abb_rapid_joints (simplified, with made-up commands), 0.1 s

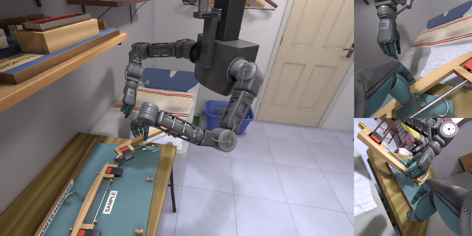R joints 83 41 -88 109 63 -54 -3, 553 -53 937, 35 -17 -92, 35 94 -4, 11, tips 15 29 124, 15 65 125, 7 44 74, -10 40 66. L joints 39 20 -25 93 68 -96 -46, 532 104 893, -4 -2 -100, -9 100 -1, 23, tips 16 -27 124, 21 -65 125, 5 -64 125, -13 -63 122. Torso joints 289. Base. Camera 796 801 1500, -45 -69 -56, -85 52 4
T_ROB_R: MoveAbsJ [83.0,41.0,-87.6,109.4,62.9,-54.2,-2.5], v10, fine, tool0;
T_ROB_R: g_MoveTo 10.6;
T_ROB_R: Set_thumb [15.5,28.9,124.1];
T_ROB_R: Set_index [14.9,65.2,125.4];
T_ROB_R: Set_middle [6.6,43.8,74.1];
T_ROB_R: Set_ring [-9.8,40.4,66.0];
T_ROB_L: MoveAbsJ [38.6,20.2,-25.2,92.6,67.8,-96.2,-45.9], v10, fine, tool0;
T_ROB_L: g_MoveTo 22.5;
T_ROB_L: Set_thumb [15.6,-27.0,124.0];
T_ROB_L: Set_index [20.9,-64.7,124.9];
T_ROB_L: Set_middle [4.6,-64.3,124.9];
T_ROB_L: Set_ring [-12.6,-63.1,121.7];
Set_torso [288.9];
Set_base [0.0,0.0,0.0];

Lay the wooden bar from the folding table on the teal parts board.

T_ROB_R: MoveAbsJ [83.0,41.0,-87.6,109.3,62.9,-54.1,-2.6], v10, fine, tool0;
T_ROB_R: g_MoveTo 10.2;
T_ROB_R: Set_thumb [15.5,28.5,124.2];
T_ROB_R: Set_index [14.8,65.6,124.8];
T_ROB_R: Set_middle [6.2,43.5,73.9];
T_ROB_R: Set_ring [-9.9,40.4,65.5];
T_ROB_L: MoveAbsJ [46.0,17.8,-27.9,80.3,72.8,-102.5,-61.4], v500, fine, tool0;
T_ROB_L: g_MoveTo 7.9;
T_ROB_L: Set_thumb [16.4,-62.0,109.0];
T_ROB_L: Set_index [20.2,-45.3,117.9];
T_ROB_L: Set_middle [4.4,-54.3,120.8];
T_ROB_L: Set_ring [-11.8,-58.3,120.1];
Set_base [-0.1,0.0,0.0];
